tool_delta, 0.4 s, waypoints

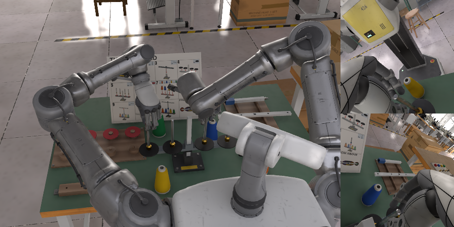R 121 803 937, 1 100 0, 67 0 75, 17, tips 16 34 134, 26 68 135, 7 68 135, -11 44 70. L -89 803 912, -1 100 0, -50 0 87, 18, tips 16 -34 134, 26 -68 135, 7 -68 135, -11 -44 71. Base. Camera 1028, -1 64 77, 100 1 0

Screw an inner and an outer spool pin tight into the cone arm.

R497500500501500399500t499500500i500501500m500499500r500500501 L502498500501500399499t500500500i500501500m500501500r500500501 B500500500
